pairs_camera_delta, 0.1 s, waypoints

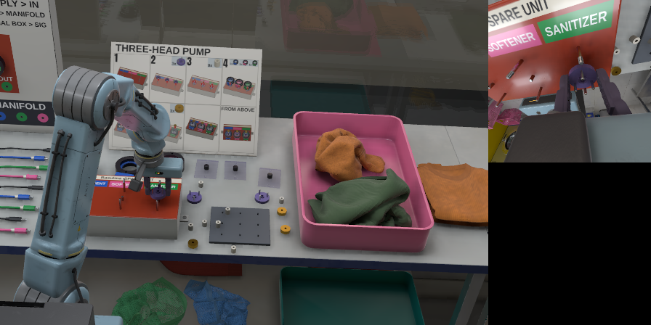R -226 65 1649, -5 79 61, 100 5 2, 36. Camera 1177, 5 -79 -61

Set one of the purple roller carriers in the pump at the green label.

position x=+0 y=+3 z=+2 rotation rx=+0.0 ry=+0.1 rz=+0.1 grip=-36
